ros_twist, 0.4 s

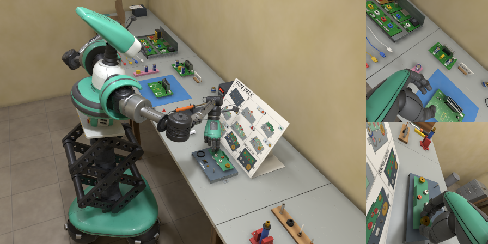R 437 -388 46, -1 -1 -100, -46 -89 1, 14, tips 14 30 124, 24 58 125, 6 59 125, -10 43 56, -22 41 51. L 364 425 199, 33 -72 -61, -53 -67 51, 32, tips 15 -24 124, 24 -70 125, 6 -70 125, -10 -40 66, -21 -39 60. Base. Camera -210 -1427 1096, 34 73 -60, 91 -41 2

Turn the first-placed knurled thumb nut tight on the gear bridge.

right_twist: {linear: {x: 0.001, y: 0.005, z: 0.008}, angular: {x: 0.03, y: 0.00, z: 1.51}}
right_gripper: {position: 0.018}
right_thumb: {thumb_x: -0.006, thumb_y: -0.042, thumb_z: 0.009}
right_index: {index_x: 0.003, index_y: 0.015, index_z: 0.004}
right_middle: {middle_x: 0.000, middle_y: 0.023, middle_z: 0.005}
right_ring: {ring_x: 0.000, ring_y: 0.000, ring_z: 0.000}
right_little: {little_x: 0.000, little_y: 0.000, little_z: 0.000}
left_twist: {linear: {x: 0.000, y: 0.000, z: 0.000}, angular: {x: 0.00, y: 0.00, z: 0.00}}
left_gripper: {position: 0.032}
left_thumb: {thumb_x: 0.000, thumb_y: 0.000, thumb_z: 0.000}
left_index: {index_x: 0.000, index_y: 0.000, index_z: 0.000}
left_middle: {middle_x: 0.000, middle_y: 0.000, middle_z: 0.000}
left_ring: {ring_x: 0.000, ring_y: 0.000, ring_z: 0.000}
left_little: {little_x: 0.000, little_y: 0.000, little_z: 0.000}
cmd_vel: {linear: {x: 0.000, y: 0.000}, angular: {z: -0.002}}
